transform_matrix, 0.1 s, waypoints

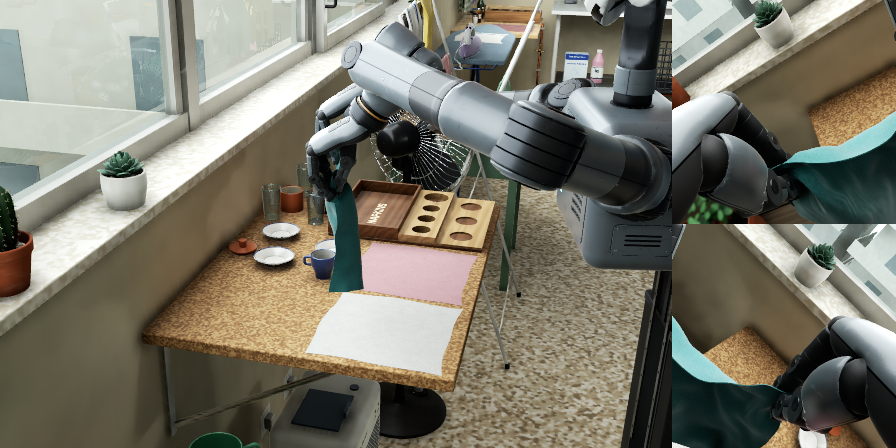R 540 -77 331, -2 7 -100, 100 5 -1, 0, tips 15 44 124, 24 52 125, 6 54 125, -13 48 121. L 541 76 325, -1 -8 -100, -100 5 0, 0, tips 16 -41 124, 24 -49 125, 6 -47 124, -13 -48 121. Base. Camera 448 1346 794, 6 -92 -39, -100 -7 0
right matrix: -0.053 0.999 -0.015 0.540 0.996 0.053 0.067 -0.077 0.067 -0.012 -0.998 0.331; gripper: 0.000; thumb: 0.015 0.044 0.124; index: 0.024 0.052 0.125; middle: 0.006 0.054 0.125; ring: -0.013 0.048 0.121
left matrix: -0.049 -0.999 -0.006 0.541 -0.996 0.049 -0.080 0.076 0.080 0.002 -0.997 0.325; gripper: 0.000; thumb: 0.016 -0.041 0.124; index: 0.024 -0.049 0.125; middle: 0.006 -0.047 0.124; ring: -0.013 -0.048 0.121
base: 0.000 0.000 0.000

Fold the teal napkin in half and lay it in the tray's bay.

right matrix: -0.049 0.999 -0.010 0.555 0.996 0.049 0.074 -0.076 0.074 -0.006 -0.997 0.336; thumb: 0.022 0.078 0.106; index: 0.022 0.030 0.115; middle: 0.006 0.041 0.119
left matrix: -0.045 -0.999 -0.007 0.561 -0.996 0.045 -0.077 0.067 0.077 0.004 -0.997 0.305; thumb: 0.022 -0.075 0.106; index: 0.022 -0.028 0.115; middle: 0.006 -0.037 0.119; ring: -0.012 -0.048 0.121
